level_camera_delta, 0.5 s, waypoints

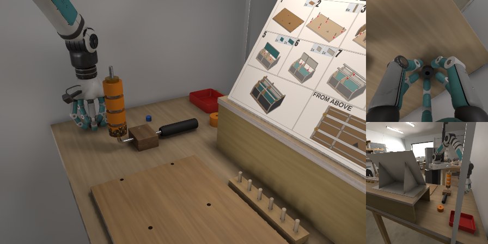R -279 437 857, 0 100 -1, -29 1 96, 40, tips 0 -28 147, 27 -9 147, 17 23 147, -16 22 146, -26 -8 146. Base. Camera 455, 0 45 89, 100 0 0

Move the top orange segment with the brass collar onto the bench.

R507436492500514501518t500491500i508497500m505507500r495508500l491497500
